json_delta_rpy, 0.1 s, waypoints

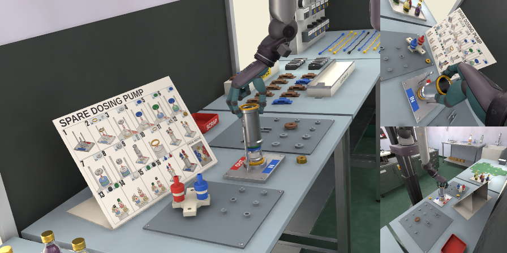R 489 2 974, 0 0 -100, 82 57 0, 43, tips 17 17 124, 23 75 125, 6 75 125, -10 43 56, -22 42 51. Base. Camera -12 1119 1369, 50 -80 -32, -86 -49 -13

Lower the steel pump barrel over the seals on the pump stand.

{"arm": {"position": {"x": 0.0, "y": 0.0, "z": -40.0}, "grip": 0.30, "thumb": {"thumb_x": 1.9, "thumb_y": 28.0, "thumb_z": -7.0}, "index": {"index_x": -1.6, "index_y": -14.9, "index_z": -3.0}, "middle": {"middle_x": 0.0, "middle_y": -15.6, "middle_z": -5.0}, "ring": {"ring_x": -0.2, "ring_y": 0.4, "ring_z": -0.3}, "little": {"little_x": 0.7, "little_y": -0.9, "little_z": 0.8}}, "base": {"forward": 0.0, "left": -0.1, "turn_left": 0.0}}
